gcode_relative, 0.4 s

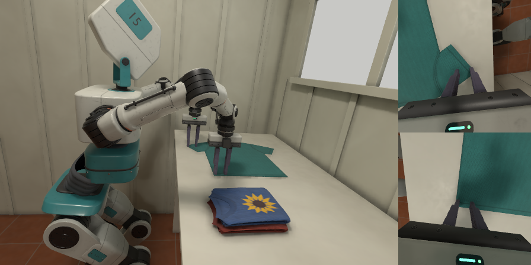R 475 -109 17, 0 0 -100, 100 -7 0, 32. L 409 217 15, 0 0 -100, -100 8 0, 32. Base. Camera 187 -900 434, 21 93 -29, 98 -20 9

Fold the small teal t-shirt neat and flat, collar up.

T1 G91 G1 X-0.1 Y-0.2 Z-3.3
T2 G91 G1 X0.0 Y0.0 Z-1.9
